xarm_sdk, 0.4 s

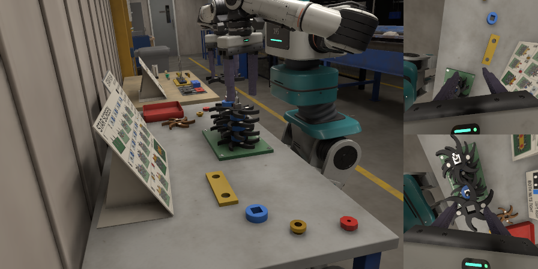R 340 -53 1040, -1 -1 -100, 90 -44 0, 80. L 381 289 1052, 0 -1 -100, 92 40 0, 72. Base. Camera 657 1160 1272, -16 -92 -35, -98 20 -8
right.set_servo_cartesian([340.0, -53.3, 1040.0, -179.8, 0.7, 64.1])
right.set_gripper_position(532)
left.set_servo_cartesian([380.9, 289.0, 1051.7, -179.8, 0.6, 113.8])
left.set_gripper_position(479)
base.move(0.0, 0.0, 0.0)

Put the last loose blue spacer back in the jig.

right.set_servo_cartesian([340.5, -16.2, 1040.0, -179.9, -0.1, 64.3])
right.set_gripper_position(469)
left.set_servo_cartesian([401.9, 385.9, 1045.0, -180.0, -0.2, 108.2])
base.move(-0.1, 0.0, 0.0)
